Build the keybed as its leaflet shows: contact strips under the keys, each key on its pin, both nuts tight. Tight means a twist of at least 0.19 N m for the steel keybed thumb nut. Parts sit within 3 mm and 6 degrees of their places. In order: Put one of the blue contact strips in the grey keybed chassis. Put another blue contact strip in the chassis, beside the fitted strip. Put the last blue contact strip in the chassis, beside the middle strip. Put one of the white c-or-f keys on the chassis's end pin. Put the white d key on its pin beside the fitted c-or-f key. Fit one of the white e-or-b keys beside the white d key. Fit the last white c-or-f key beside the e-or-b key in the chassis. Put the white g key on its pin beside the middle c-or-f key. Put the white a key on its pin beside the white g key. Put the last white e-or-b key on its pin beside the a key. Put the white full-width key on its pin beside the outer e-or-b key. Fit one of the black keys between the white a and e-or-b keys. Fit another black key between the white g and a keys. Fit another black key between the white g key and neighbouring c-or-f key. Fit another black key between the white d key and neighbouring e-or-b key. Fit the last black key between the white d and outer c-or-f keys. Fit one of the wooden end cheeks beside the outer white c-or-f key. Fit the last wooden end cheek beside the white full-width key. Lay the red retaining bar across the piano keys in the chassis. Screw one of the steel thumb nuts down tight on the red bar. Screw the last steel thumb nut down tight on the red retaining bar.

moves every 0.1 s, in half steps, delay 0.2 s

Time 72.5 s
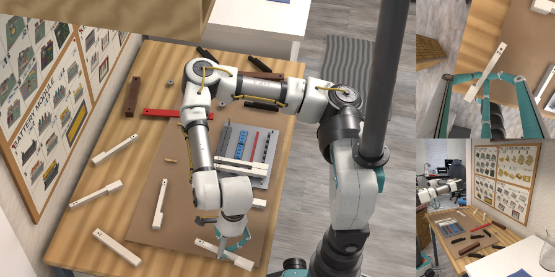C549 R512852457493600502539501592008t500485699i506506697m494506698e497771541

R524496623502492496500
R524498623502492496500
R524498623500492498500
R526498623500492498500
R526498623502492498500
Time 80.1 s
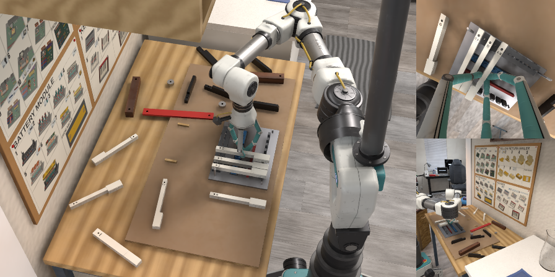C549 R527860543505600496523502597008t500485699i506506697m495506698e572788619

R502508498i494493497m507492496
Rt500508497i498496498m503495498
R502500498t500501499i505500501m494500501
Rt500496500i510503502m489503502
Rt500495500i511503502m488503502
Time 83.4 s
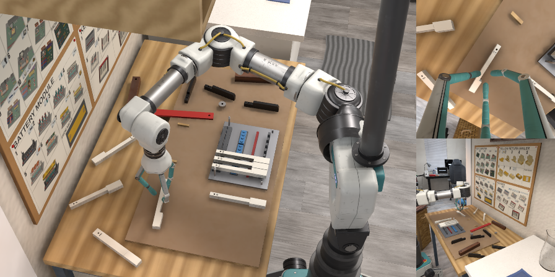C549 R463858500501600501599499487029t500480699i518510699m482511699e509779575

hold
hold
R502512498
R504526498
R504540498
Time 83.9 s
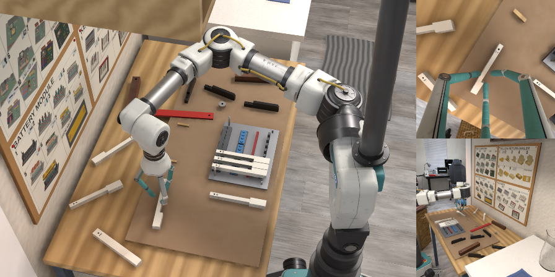C549 R463860500500600500599500487029t500480699i518510699m482511699e509779576

R504542498500502500500
R502536498
R502528498
R502516498
hold
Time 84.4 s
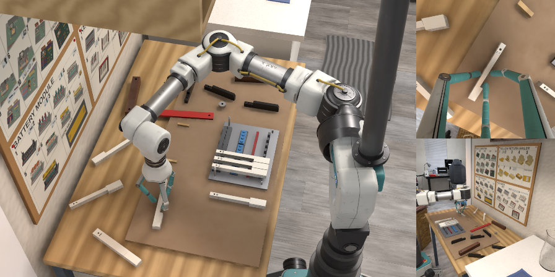C549 R463867500500600500599500486029t500480699i518510699m482511699e509783576

hold
Rt500502500i498499500m502499500
R502498498t500508500i493497500m507496500
Rt500501500i498499500m503498500
Rt500506498i492496497m508495497
Rt500509496i489493495m511493495
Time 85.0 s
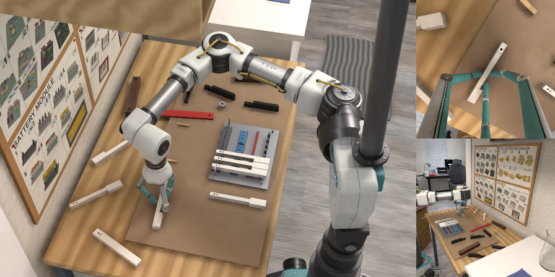C549 R463868500500600500599500486020t500484699i514508699m486508700e509784576

Rt500512496i487492495m513492495
Rt500511497i492493497m509493497
Ri494494498
hold
Ri495493498
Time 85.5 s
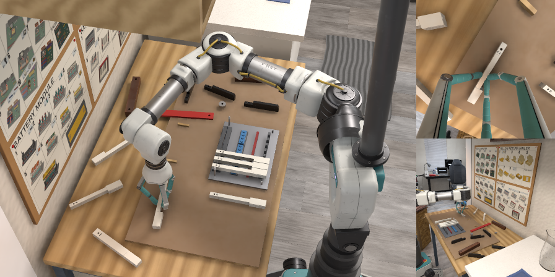C549 R463868500500600500599500486009t500486698i506506697m495507697e509784576

hold
hold
R502476498
R502452500
R508426502500496500500
R518416507500490500500
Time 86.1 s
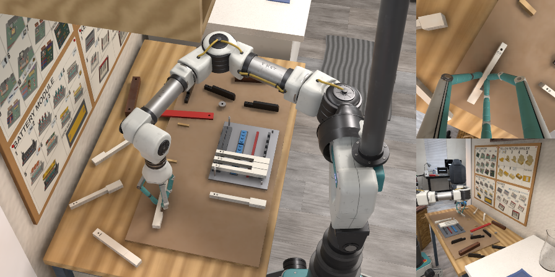C549 R463864500500600500599500486009t500486698i506507697m494507697e509783576

R541420524500474500500
R566436543500458500500
R589460560502444500500
R603480569502434500500e574494585
R608492573502430498500
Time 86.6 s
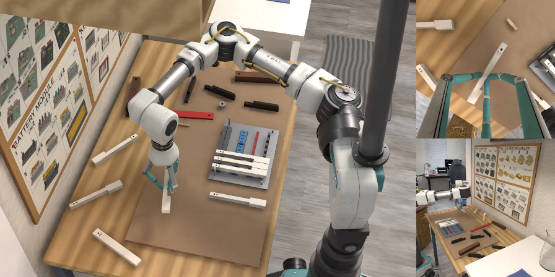C549 R472851507499600500600501507009t500486698i506507697m494507697e516777585

R610498573500428498500
R612498573500430498500
R612498573500430498500
R612498573502430498500
R612498573502428498500
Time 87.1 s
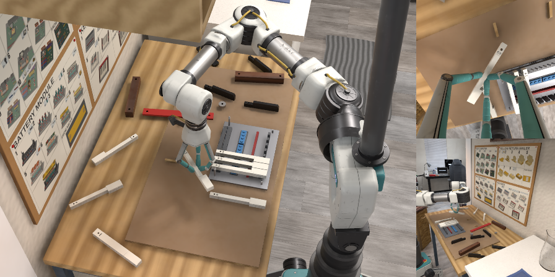C549 R495850523499600499583501556009t500486698i506507697m494507697e535779603

R610498573502428498500
R610498573502430498500
R606506571502432498500
R597514563500438498500
R572530547500452498500
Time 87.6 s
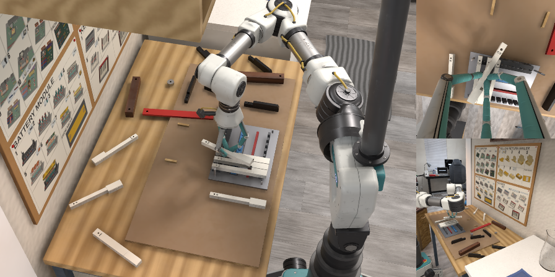C549 R518851540499600500543500590009t500486698i506507697m494507697e562784617

R545542526500470498500
R520534509t500510497i494493497
R506518502
hold
hold
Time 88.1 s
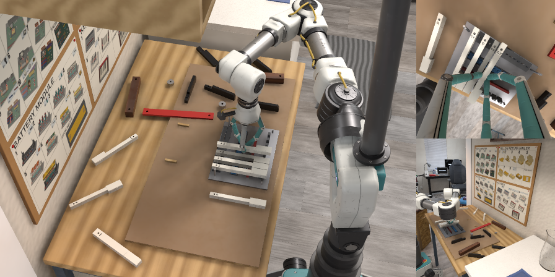C549 R528857546500600499522500598009t500486698i505507697m494507697e577788620

hold
R502500498500500504500
R502502496
R502504498498498504500
R502506498
R502506498
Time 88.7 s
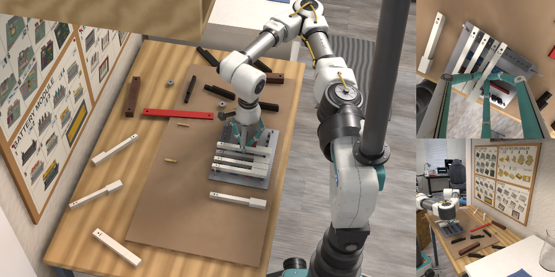C549 R528858546499600500522501598009t500486698i505507697m494507697e578788620

R502506496
R502508496
R502510496
R502508498
R502506498t500507498i496495498m504495498
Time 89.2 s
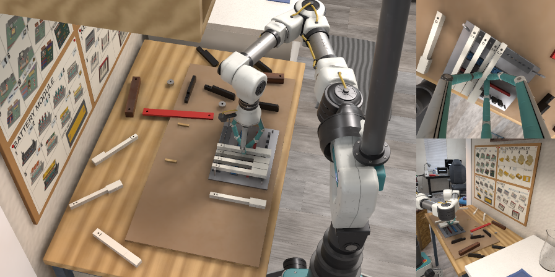C549 R528860546498600499521502598009t500486698i505507697m494507697e579788620

Rt500502499i499498499m501498499
Rt500499500i501500500m499500500
Ri501500500m499501500
Rt500498500i502501500m498501500
Rt500497500i502501500m497501500
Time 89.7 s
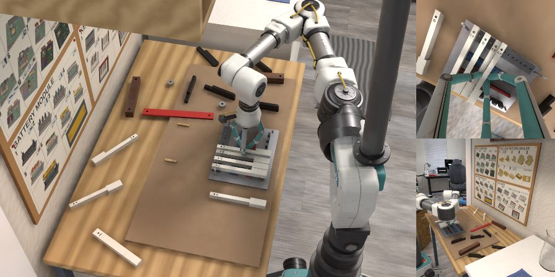C549 R528861546498600499521502598011t500485698i506508697m494508697e579788620

Rt500497500i502501500
Rt500497501
Ri501500500
hold
Rt500497501
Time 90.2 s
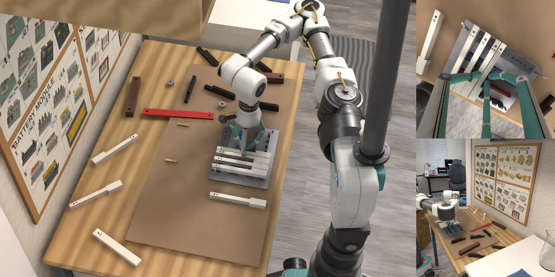C549 R528861546498600499521502598016t500482698i509509697m491509697e579788620

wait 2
R502480494t500497501
R499462484t500496501
R496454456t500499500i503501500m497501500
R490458426502502500500t500501500i506501501m494501501e405474485
R485474401i506501502m494501502e366468466
R485486387502502498500i505501502m495500502e347464449
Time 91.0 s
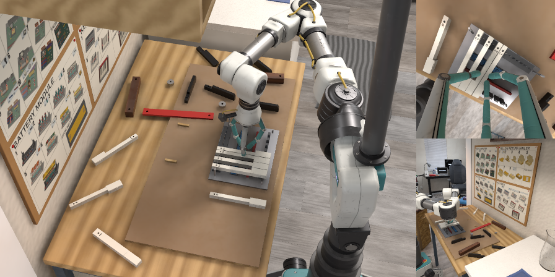C549 R527855541498600499521502598022t500479699i512509697m488510697e570786619

R484494381e347470435
R486496379e352474421
R486500381500500498500t500499500i501500500e362478413
R487506387m499501500
R490520414
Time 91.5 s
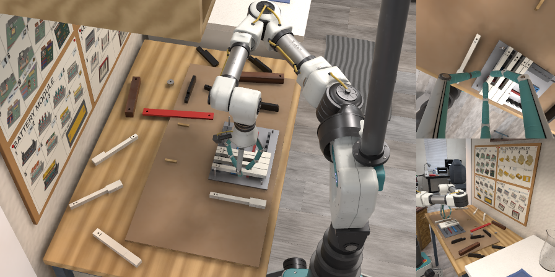C549 R524853516499600500522500598027t500480699i517510699m483509699e535779603

R495532446
R501528476
hold
hold
hold
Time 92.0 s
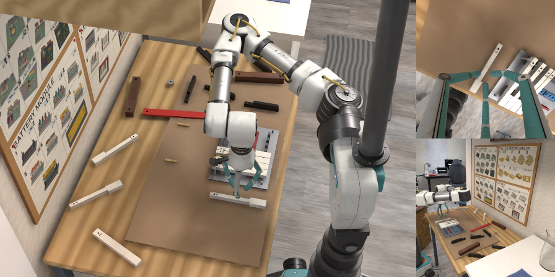C549 R522858504500600500522500598028t500479699i517510699m482510699e522780592

hold
R502512498
R502528500
R502540500
R502542500500502500500
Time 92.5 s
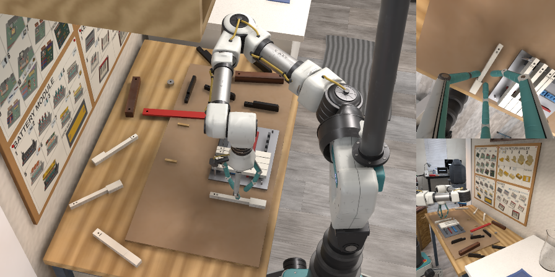C549 R522860505500600500522500598028t500479699i517510699m482510699e522781593

R502536498
R502528498
R502518498
R502508498
hold
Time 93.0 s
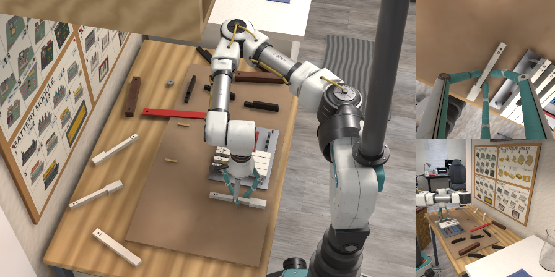C549 R522868505500600500523500597028t500479699i517510699m482510699e522785592

Rt500502500i498499500m502499500
Rt500508500i493496500m507496500
Rt500501500i499499500m502499500
Rt500505499i493496498m507496498
Rt500510497i488492496m512493496
Rt500512497i486492495m514492495
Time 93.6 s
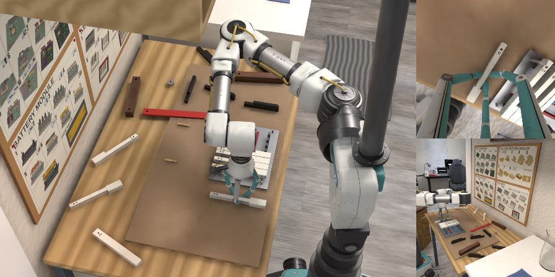C549 R522868505500600500523500597020t500483699i513508699m486508699e522785592

Ri490493496m510492496
Rt500512496i495492497m504492497
Ri496492498m503492498
Rt500511497i493493497m507493497
hold
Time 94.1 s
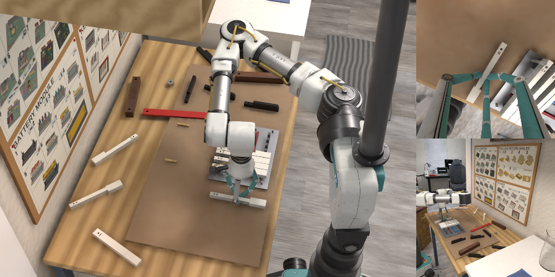C549 R522868505500600500523500597008t500486699i505506697m494506697e522785592

hold
R502478498
R502456498e510472508
R500430502
R497418512
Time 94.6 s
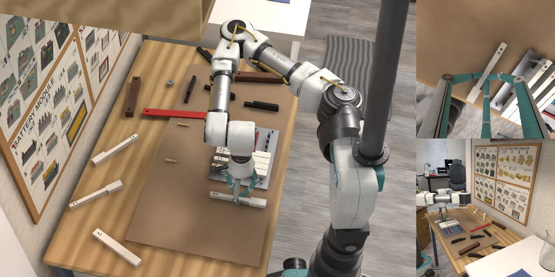C549 R522866505500600500523500597008t500486699i505506697m495506697e522784593

R490420539
R481434567
R472458593
R469480612
R478494619
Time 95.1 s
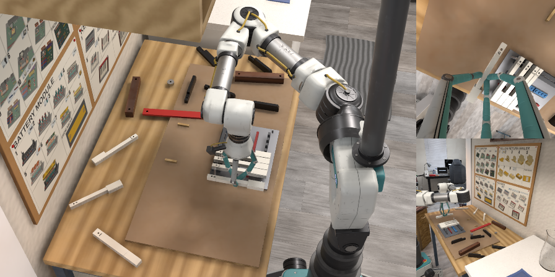C549 R519851515500600499523501597008t500486699i505506697m495506697e534778602

R494498622502498500500
R522498617
R547498610
R569504595
R574514581
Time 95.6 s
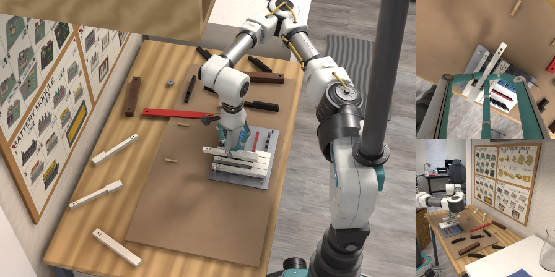C549 R520851543500600499522501598008t500486699i505506697m495506697e563784617

R559530555
R536542532
R517534511
hold
hold
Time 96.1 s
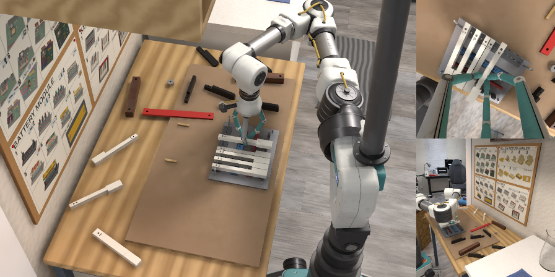C549 R530857553500600500522500598008t500486699i505506697m495506697e586789621

R502498498
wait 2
R500500498498500502500
R500502498494500502500
R500504498
R502504498
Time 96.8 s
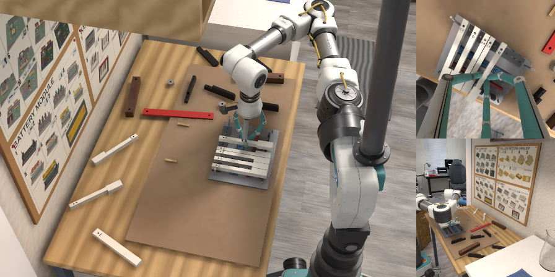C549 R530858553500600499522501598008t500486699i505506697m495506697e587789621

R502506498
R502508498
R502512498
R502516498
R502514498
